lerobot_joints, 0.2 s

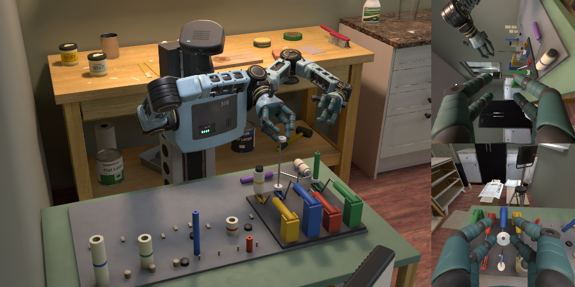R joints 131 15 -95 103 -113 93 4, 521 -10 256, 87 -15 -46, -17 -99 1, 32, tips 18 -24 131, 19 24 131, -19 19 134, -19 -19 134. L joints 72 123 -79 124 10 59 81, 363 310 177, 49 -87 -1, -2 0 -100, 34, tips 18 26 131, 19 -25 130, -19 -25 131, -19 25 131. Torso joints 511. Base. Camera 1610 -910 950, -76 46 -46, 53 85 -1
{"right_j1.pos": 130.6, "right_j2.pos": 15.0, "right_j3.pos": -95.3, "right_j4.pos": 102.8, "right_j5.pos": -113.0, "right_j6.pos": 93.2, "right_j7.pos": 4.0, "right_grip.pos": 28, "right_thumb_x.pos": 18.5, "right_thumb_y.pos": -23.7, "right_thumb_z.pos": 130.9, "right_index_x.pos": 18.6, "right_index_y.pos": 24.0, "right_index_z.pos": 131.1, "right_middle_x.pos": -18.6, "right_middle_y.pos": 19.1, "right_middle_z.pos": 133.9, "right_ring_x.pos": -18.6, "right_ring_y.pos": -18.5, "right_ring_z.pos": 133.8, "left_j1.pos": 72.2, "left_j2.pos": 123.2, "left_j3.pos": -78.9, "left_j4.pos": 124.3, "left_j5.pos": 10.4, "left_j6.pos": 59.0, "left_j7.pos": 80.9, "left_grip.pos": 31, "left_thumb_x.pos": 18.4, "left_thumb_y.pos": 25.8, "left_thumb_z.pos": 130.6, "left_index_x.pos": 18.6, "left_index_y.pos": -24.9, "left_index_z.pos": 130.4, "left_middle_x.pos": -18.6, "left_middle_y.pos": -25.3, "left_middle_z.pos": 130.7, "left_ring_x.pos": -18.6, "left_ring_y.pos": 25.4, "left_ring_z.pos": 130.6, "t1.pos": 510.6, "forward.pos": 0.0, "left.pos": 0.0, "turn_left.pos": 0.0}

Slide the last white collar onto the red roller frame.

{"right_j1.pos": 128.7, "right_j2.pos": 3.8, "right_j3.pos": -95.7, "right_j4.pos": 94.9, "right_j5.pos": -114.3, "right_j6.pos": 92.8, "right_j7.pos": 6.7, "right_grip.pos": 28, "right_thumb_x.pos": 18.4, "right_thumb_y.pos": -23.7, "right_thumb_z.pos": 130.9, "right_index_x.pos": 18.6, "right_index_y.pos": 23.9, "right_index_z.pos": 131.2, "right_middle_x.pos": -18.6, "right_middle_y.pos": 9.2, "right_middle_z.pos": 131.5, "right_ring_x.pos": -18.6, "right_ring_y.pos": -9.2, "right_ring_z.pos": 131.5, "left_j1.pos": 72.2, "left_j2.pos": 123.2, "left_j3.pos": -78.8, "left_j4.pos": 124.4, "left_j5.pos": 10.4, "left_j6.pos": 59.0, "left_j7.pos": 80.9, "left_grip.pos": 32, "left_thumb_x.pos": 18.4, "left_thumb_y.pos": 25.9, "left_thumb_z.pos": 130.6, "left_index_x.pos": 18.6, "left_index_y.pos": -25.0, "left_index_z.pos": 130.4, "left_middle_x.pos": -18.6, "left_middle_y.pos": -25.4, "left_middle_z.pos": 130.7, "left_ring_x.pos": -18.6, "left_ring_y.pos": 25.5, "left_ring_z.pos": 130.5, "t1.pos": 510.5, "forward.pos": 0.0, "left.pos": 0.0, "turn_left.pos": 0.0}
